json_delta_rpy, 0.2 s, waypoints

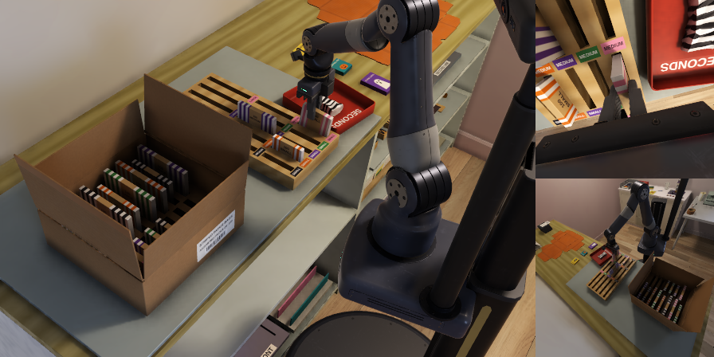R 377 -260 107, -5 -1 -100, -25 -97 2, 14. Base. Camera 66 1012 1121, 23 -68 -70, -93 -37 6

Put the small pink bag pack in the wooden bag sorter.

{"arm": {"position": {"x": 3.1, "y": 0.1, "z": -16.8}, "rotation": {"roll": 0.6, "pitch": 3.9, "yaw": 0.0}, "grip": 0.09}, "base": {"forward": -0.1, "left": 0.0, "turn_left": 0.0}}
